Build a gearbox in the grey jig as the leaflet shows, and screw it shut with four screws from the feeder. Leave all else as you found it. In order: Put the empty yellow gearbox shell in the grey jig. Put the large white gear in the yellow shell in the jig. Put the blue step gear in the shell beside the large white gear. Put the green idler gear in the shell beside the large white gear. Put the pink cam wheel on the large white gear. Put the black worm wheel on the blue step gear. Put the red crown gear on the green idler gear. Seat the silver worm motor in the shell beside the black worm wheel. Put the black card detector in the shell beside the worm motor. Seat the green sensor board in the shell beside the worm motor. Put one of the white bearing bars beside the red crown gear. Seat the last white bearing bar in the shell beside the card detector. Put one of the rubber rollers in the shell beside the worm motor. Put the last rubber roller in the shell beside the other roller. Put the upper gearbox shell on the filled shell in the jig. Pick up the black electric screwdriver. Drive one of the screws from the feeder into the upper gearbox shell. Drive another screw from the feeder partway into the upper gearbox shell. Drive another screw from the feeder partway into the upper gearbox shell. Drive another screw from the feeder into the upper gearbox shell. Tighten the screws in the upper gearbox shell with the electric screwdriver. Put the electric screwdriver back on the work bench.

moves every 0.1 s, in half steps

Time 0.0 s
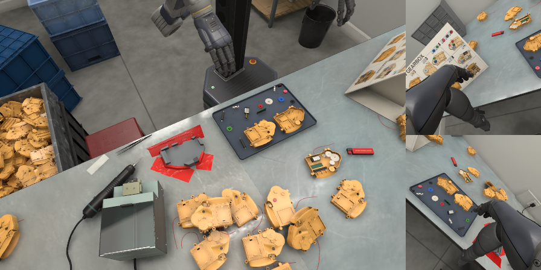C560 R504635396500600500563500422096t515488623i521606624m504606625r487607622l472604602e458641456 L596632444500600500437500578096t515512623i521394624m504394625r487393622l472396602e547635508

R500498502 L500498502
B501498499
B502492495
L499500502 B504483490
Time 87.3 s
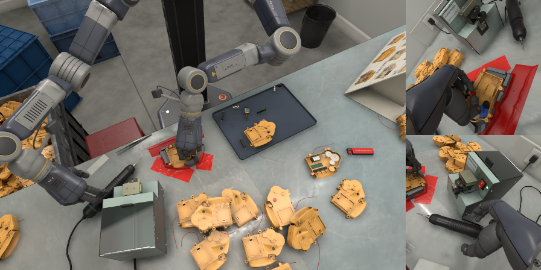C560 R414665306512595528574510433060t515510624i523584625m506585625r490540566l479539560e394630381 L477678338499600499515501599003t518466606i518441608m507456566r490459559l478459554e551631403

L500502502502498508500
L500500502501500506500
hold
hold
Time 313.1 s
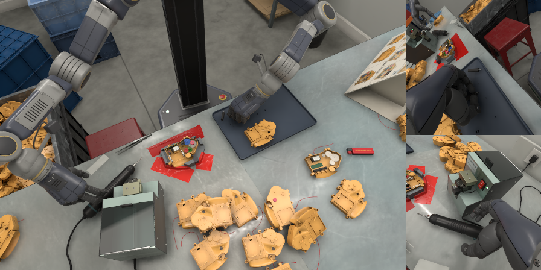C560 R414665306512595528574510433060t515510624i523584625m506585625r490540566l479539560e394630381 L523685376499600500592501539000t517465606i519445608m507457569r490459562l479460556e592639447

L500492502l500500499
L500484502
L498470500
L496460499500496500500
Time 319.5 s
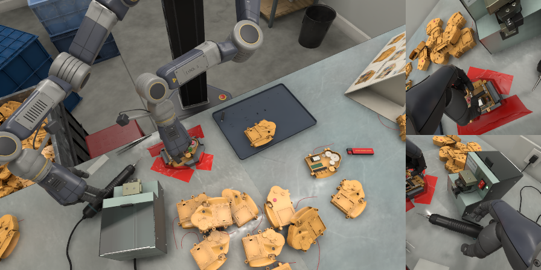C560 R414665306512595528574510433060t515510624i523584625m506585625r490540566l479539560e394630381 L468673337495598521456479587005t517468606i518439608m507457571r491459563l478460557e523621397

L520494524494534500500m500500502l500500502e560514499
L520498524494534500500m500500502r499500502
L520500524496536499500
L520498524496536499500l500501501
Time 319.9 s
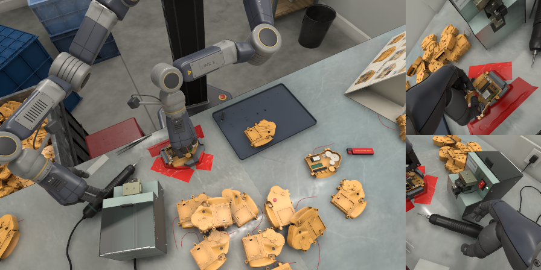C560 R414665306512595528574510433060t515510624i523584625m506585625r490540566l479539560e394630381 L473672341501599517481483597004t518467606i518439608m507457574r490460566l478460558e536624398

L520498524494536501500
L521500526494536501500
L521500526494536501500e551510514
L520500524494536501500
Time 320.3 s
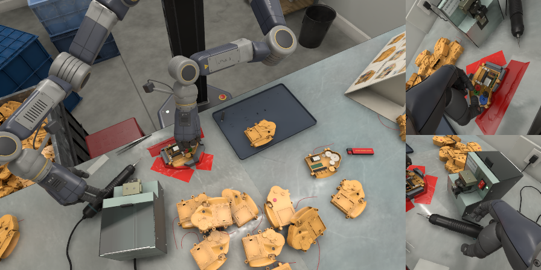C560 R414665306512595528574510433060t515510624i523584625m506585625r490540566l479539560e394630381 L477672346504599512508488599004t518467606i518439608m507457574r490460566l478461559e548628401

L520498524496536501500
L520500524497536503500
L522500523495534503500
L522498523495534503500
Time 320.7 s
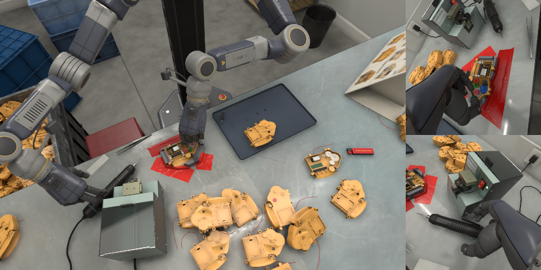C560 R414665306512595528574510433060t515510624i523584625m506585625r490540566l479539560e394630381 L482672351505600506535492593004t518467606i518439608m507457574r490460566l478461559e559631406

L522498523495536503500e545504524
L522500523497536503500e545502524
L520500524497536505500e540506527
L520498524497536505500e538506529
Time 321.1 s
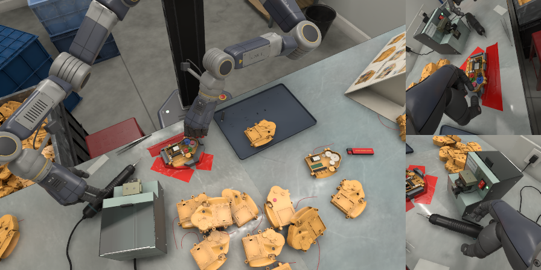C560 R414665306512595528574510433060t515510624i523584625m506585625r490540566l479539560e394630381 L486672355504600501560497580004t518467606i518439608m507457574r490460566l478461559e569632412

L522498523497536505500e534506529
L522500523497536505500e532506527
L522500523497536505500e529504526
L522498523497536505500e525502525
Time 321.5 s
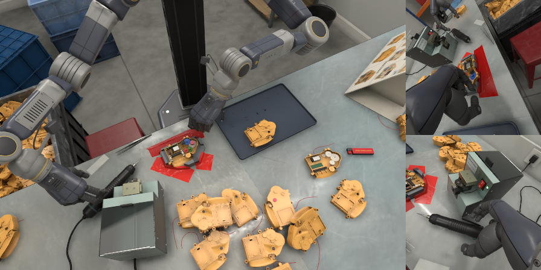C560 R414665306512595528574510433060t515510624i523584625m506585625r490540566l479539560e394630381 L491672360500600498580501560004t518467606i518439608m507457574r490460566l478461559e577633418

L522498523498536507500e522504523
L522500523498536507500
L522500521498536507500
L522498521499536504500
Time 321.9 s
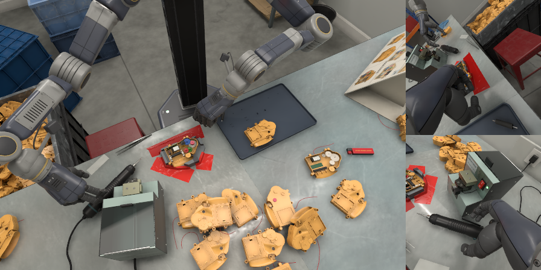C560 R414665306512595528574510433060t515510624i523584625m506585625r490540566l479539560e394630381 L495672365495600497593506536004t518467606i518439608m507457574r490460566l478461559e581635424

L522500523499536504500
L522500523500536506500
L524500521501536506500
L524500523501536506500
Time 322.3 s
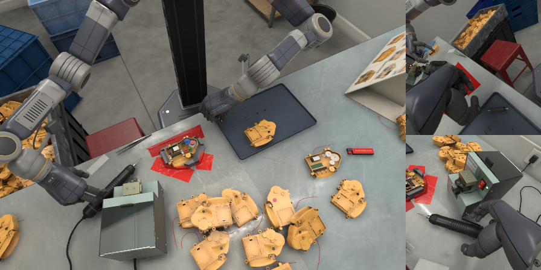C560 R414665306512595528574510433060t515510624i523584625m506585625r490540566l479539560e394630381 L500672369490599499599510509004t518467606i518439608m507457574r490460566l478461559e582636426

L525506527500534506500e503500505
L530512529499530504500
L528516528500520502500
L520516524502510501500
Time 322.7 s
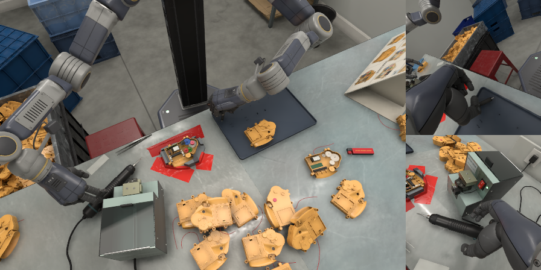C560 R414665306512595528574510433060t515510624i523584625m506585625r490540566l479539560e394630381 L506675375486599501598514488004t518467606i518439608m507457574r490460566l478461559e583638429

L514510513
hold
L500500502
hold
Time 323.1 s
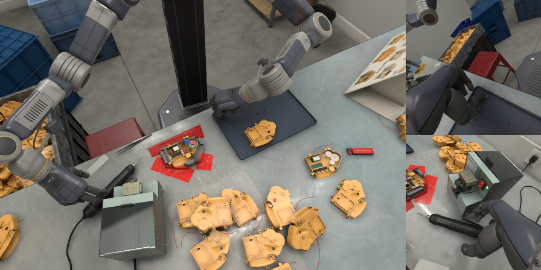C560 R414665306512595528574510433060t515510624i523584625m506585625r490540566l479539560e394630381 L507676377486599502598514486004t518467606i518439608m507457574r490460566l478461559e584638430

L501500504
L503510505
L504522507500498500500
L501528506
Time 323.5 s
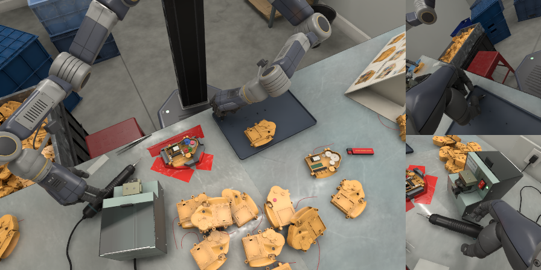C560 R414665306512595528574510433060t515510624i523584625m506585625r490540566l479539560e394630381 L508679377486599502598514487004t518467606i518439608m507457574r490460566l478461559e583640432

L501530504
L500524502
L500516502
Le502496500
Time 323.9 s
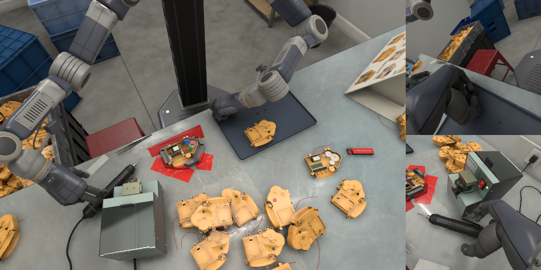C560 R414665306512595528574510433060t515510624i523584625m506585625r490540566l479539560e394630381 L508684377486599502598514487004t518467606i518439608m507457574r490460566l478461559e582642433

hold
hold
Lt500496500i501505500
hold
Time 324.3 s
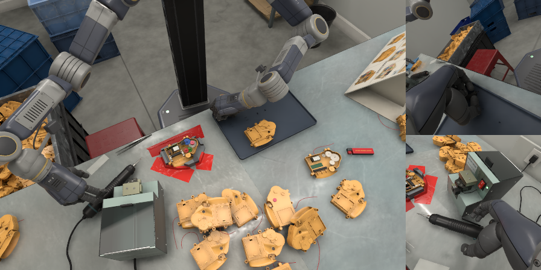C560 R414665306512595528574510433060t515510624i523584625m506585625r490540566l479539560e394630381 L508685377486599502598514487003t518466606i518440608m507457574r490460566l478461559e583642433

Lt500496500i501505500
Li501505500
Lt500503499i500501499
Lt500501499i500503498m500500498r500500498l501500499
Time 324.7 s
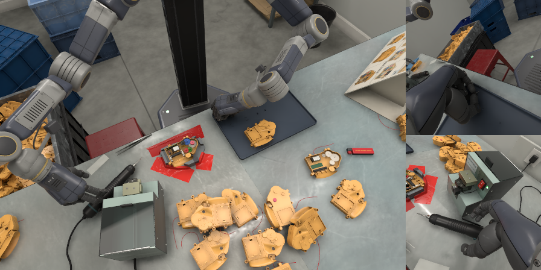C560 R414665306512595528574510433060t515510624i523584625m506585625r490540566l479539560e394630381 L508684377486599502598514487000t518464607i519444609m507457574r490460566l478461559e583641433

Li500502498m500500497r500500497l501500498
Lt500498499i500503499m500500497l501500497
Lm500500497r500500497
Lm500500497r500499498l500499498
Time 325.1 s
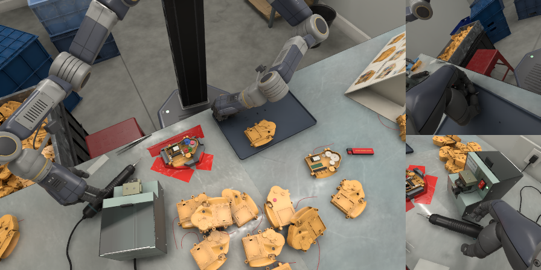C560 R414665306512595528574510433060t515510624i523584625m506585625r490540566l479539560e394630381 L508684377486599502598514487000t518465606i519445608m507457571r490460563l479461557e583641433

Lr500499498
hold
L502494501
L502484501
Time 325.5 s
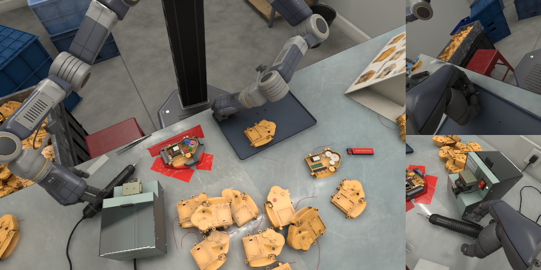C560 R414665306512595528574510433060t515510624i523584625m506585625r490540566l479539560e394630381 L508684377486599502598514487000t518465606i519446608m507457569r490459561l478460555e583641433

L500470502498498500500
L498460499500494498500
L492460492500486498500
L484470487500476498500
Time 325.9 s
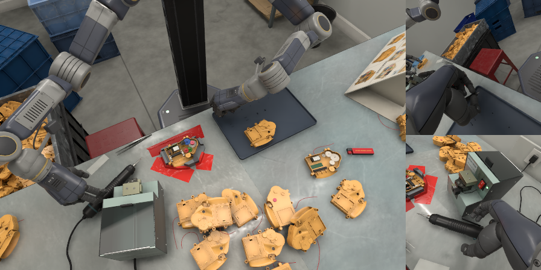C560 R414665306512595528574510433060t515510624i523584625m506585625r490540566l479539560e394630381 L506676376487599501599513495000t518465606i519446608m507457569r490459561l478460555e584639432

L481484482499468496500
L478496479499466494500e500492492
L478500477500464494500
L478500479501464496500
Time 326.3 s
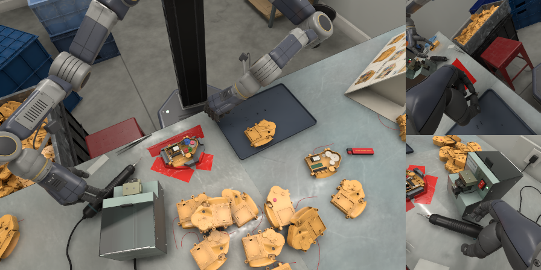C560 R414665306512595528574510433060t515510624i523584625m506585625r490540566l479539560e394630381 L502675370492600498597508522000t518465606i519446608m507457569r490459561l478460555e584638430

L478500479499464496500
L478500479501464496500
L478500479501464496500
L480500476501462496500
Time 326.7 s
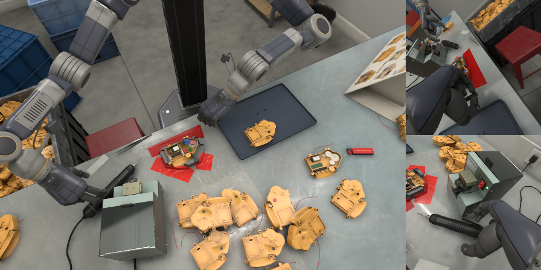C560 R414665306512595528574510433060t515510624i523584625m506585625r490540566l479539560e394630381 L497675365496600498588505548000t518465606i519446608m507457569r490459561l478460555e582637427

L480500476501464496500
L478498477501464496500e478492470
L478500477503464495500e475492467
L478500479503464497500e469498469
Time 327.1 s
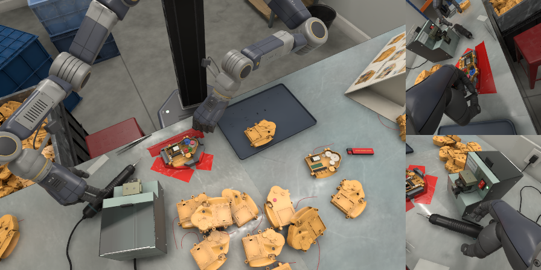C560 R414665306512595528574510433060t515510624i523584625m506585625r490540566l479539560e394630381 L492675359500600499571501570000t518465606i519446608m507457569r490459561l478460555e577636420

L478500479503462497500e466500471
L480500476503462495500
L480500476503464497500
L480500476503464497500
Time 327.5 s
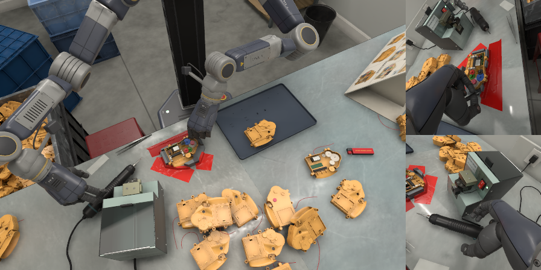C560 R414665306512595528574510433060t515510624i523584625m506585625r490540566l479539560e394630381 L487676354502600503549497587000t518465606i519446608m507457569r490459561l478460555e568636414

L480498478503464497500
L478498479503464497500
L478500477504464499500
L480500476504464499500e451486471
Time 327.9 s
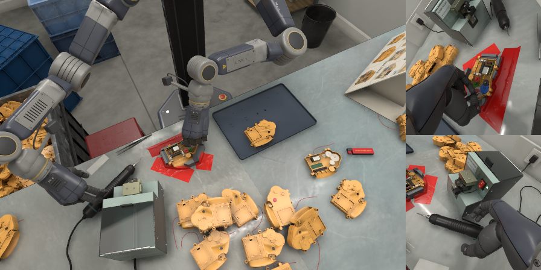C560 R414665306512595528574510433060t515510624i523584625m506585625r490540566l479539560e394630381 L482676348502600507522493597000t518465606i519446608m507457569r490459561l478460555e558635407

L480500476504464499500e452482473
L480498476504464499500
L480498478504464499500
L480498478504464499500
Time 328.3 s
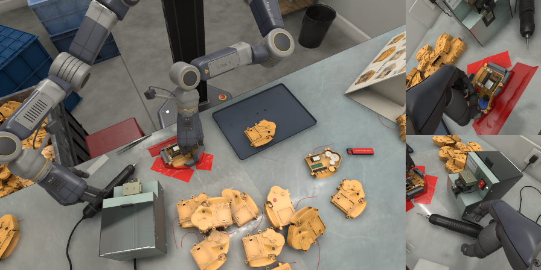C560 R414665306512595528574510433060t515510624i523584625m506585625r490540566l479539560e394630381 L477676343500599511494489599000t518465606i519446608m507457569r490459561l478460555e546631402

L480500476504466499500
L480500476504466499500
L480498476504464501500
L480498478502464501500
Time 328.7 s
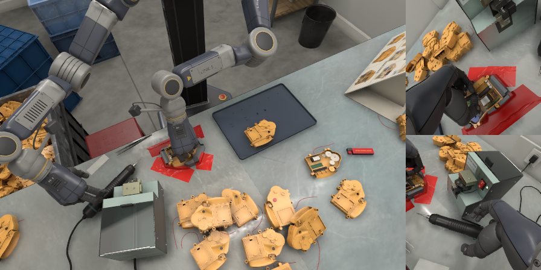C560 R414665306512595528574510433060t515510624i523584625m506585625r490540566l479539560e394630381 L472676337497599515468485593000t518465606i519446608m507457569r490459561l478460555e532627399

L482502480502466501500
L485506481502470501500
L489510488502478501500
L495514495500488502500
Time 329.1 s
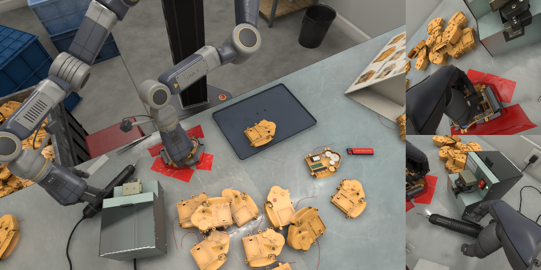C560 R414665306512595528574510433060t515510624i523584625m506585625r490540566l479539560e394630381 L468678333493598516450482585000t518465606i519446608m507457569r490459561l478460555e520624399

L500510498
hold
L501498504500500500500
hold
L500498502
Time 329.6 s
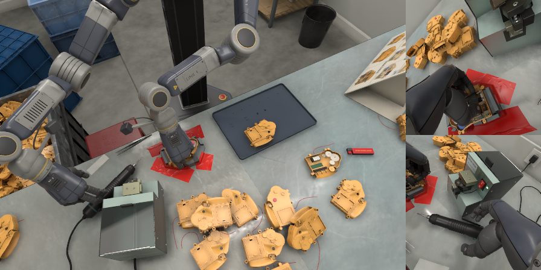C560 R414665306512595528574510433060t515510624i523584625m506585625r490540566l479539560e394630381 L468679333492598516449482584000t518465606i519446608m507457569r490459561l478460555e519624399

L500500502500500498500
L500500502501502496500
L500500502503502495500
hold
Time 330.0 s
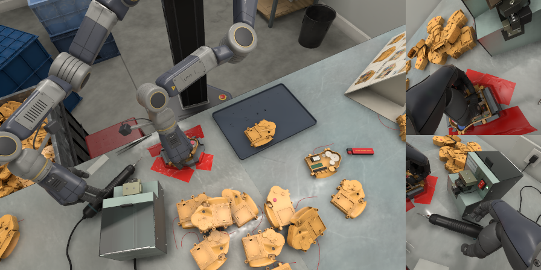C560 R414665306512595528574510433060t515510624i523584625m506585625r490540566l479539560e394630381 L468680333495598517449483584000t518465606i519446608m507457569r490459561l478460555e517623399

L500500502
hold
L502502501
L502506501
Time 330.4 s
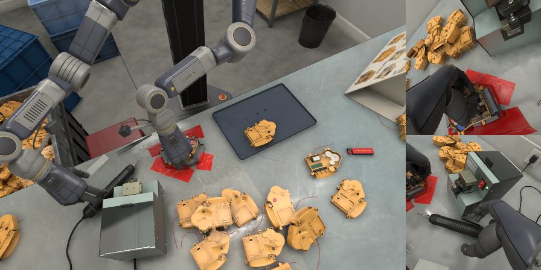C560 R414665306512595528574510433060t515510624i523584625m506585625r490540566l479539560e394630381 L468680332495598517449483584000t518465606i519446608m507457569r490459561l478460555e517623399

L501506504
hold
hold
hold
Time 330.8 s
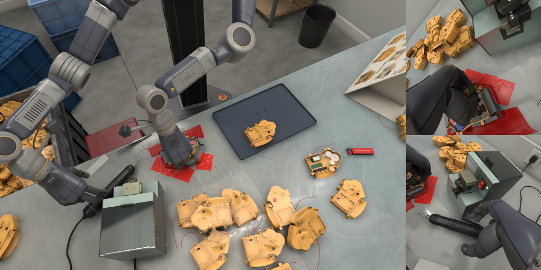C560 R414665306512595528574510433060t515510624i523584625m506585625r490540566l479539560e394630381 L468681332495598517449483584000t518465606i519446608m507457569r490459561l478460555e516623399

hold
hold
hold
Lt500499500i500501500
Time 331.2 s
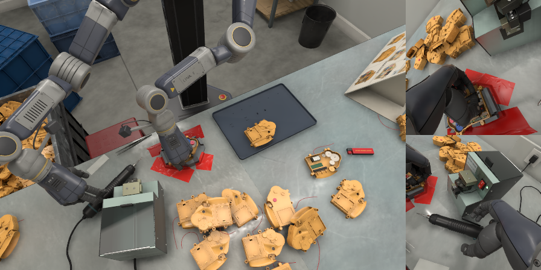C560 R414665306512595528574510433060t515510624i523584625m506585625r490540566l479539560e394630381 L468681332495598517449483584000t518465606i519446608m507457569r490459561l478460555e516623399

Lt500501500i500499500
Lt500502500i500498500
Lt500504500i499496500
Lt500502500
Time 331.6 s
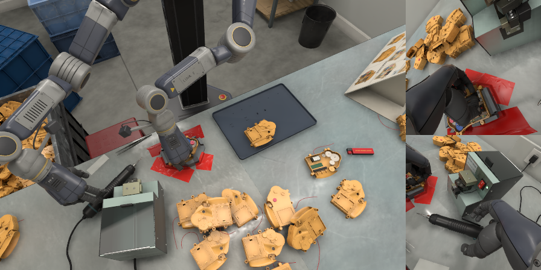C560 R414665306512595528574510433060t515510624i523584625m506585625r490540566l479539560e394630381 L468681332495598517449483584003t518468606i519444607m507457569r490459561l478460555e516623399

Lt500499500
Lt500499500i500497501
Lt500499500
hold
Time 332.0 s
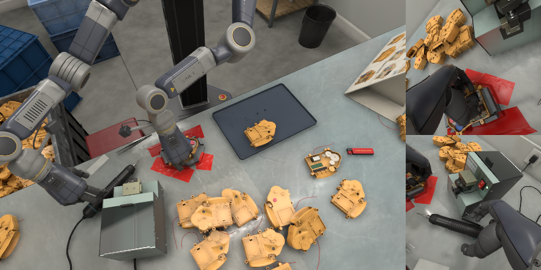C560 R414665306512595528574510433060t515510624i523584625m506585625r490540566l479539560e394630381 L468681332495598517449483584003t517467606i519442607m507457569r490459561l478460555e516623399

Li499498501
hold
hold
L503490503
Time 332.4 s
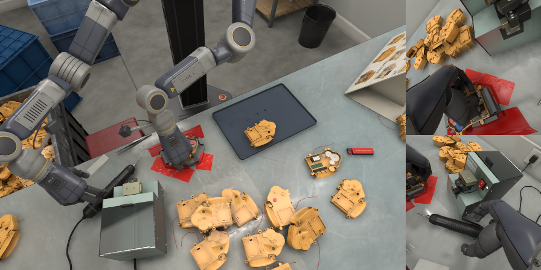C560 R414665306512595528574510433060t515510624i523584625m506585625r490540566l479539560e394630381 L468681332495598517449483584003t517467606i518441608m507457569r490459561l478460555e516623399

L503480503
L510468506i500498500m500500501r500500501l500500501
L521460511498502499500t500503500i499495500m500500502r500500502l500501502e531490490
L550466518495502497500t499511501i498487500m500500504r500501503l501501503e566502492
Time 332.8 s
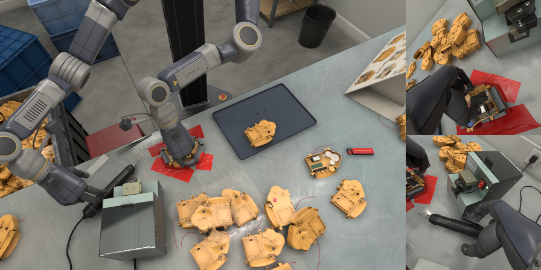C560 R414665306512595528574510433060t515510624i523584625m506585625r490540566l479539560e394630381 L472674334496599516450484585007t517469606i518437608m507457570r490459563l478460557e521622398

L577478528493500498500t497516501i498484499m499500504r500500502l501501503
L593490534494500500500r500500502
L596494536493502498500t499507500r500500502
L598496535493502498500l500500501e596528527
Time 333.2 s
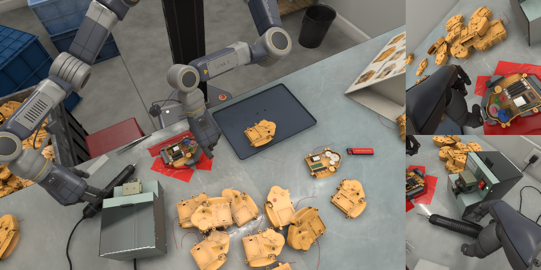C560 R414665306512595528574510433060t515510624i523584625m506585625r490540566l479539560e394630381 L492672340498599510450490586029t515483607i516423607m506457574r490460565l479461559e543629400

L596498536493502498500i500499500m500500501e596524536
L596498538491502498500e589522541
L598498537491502496500e585522551
L598498535493500498500e580520556
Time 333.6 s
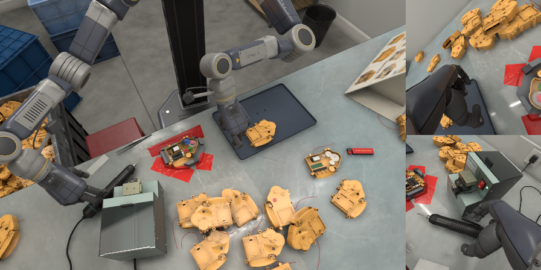C560 R414665306512595528574510433060t515510624i523584625m506585625r490540566l479539560e394630381 L514671348499600503451497587029t516484607i516422607m506457574r490460566l479461560e564634410

L596500536493500498500e575518561
L589506533493502498500e566518566
L579512527e554516565
L559516520498500499500e535512549
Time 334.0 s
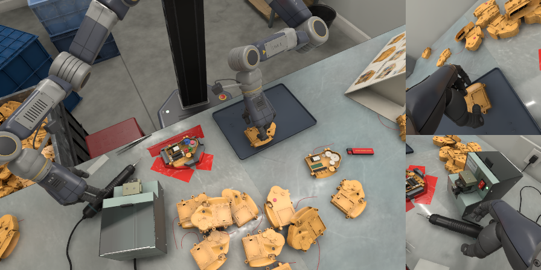C560 R414664306512595528574510433060t515510624i523584625m506585625r490540566l479539560e394630381 L533673354500600499451501587029t515484607i516422607m506457574r490460566l479461560e579638425

L534514514
L517508508
hold
hold
hold
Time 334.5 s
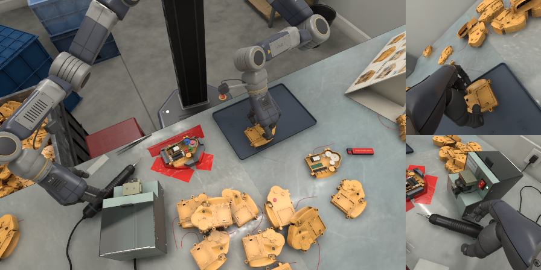C560 R414665306512595528574510433060t515510624i523584625m506585625r490540566l479539560e394630381 L536675355501600499451502587029t515484607i516422607m506457574r490460566l479461560e582640430

L503508503
L503518505
L501522506
L501522504
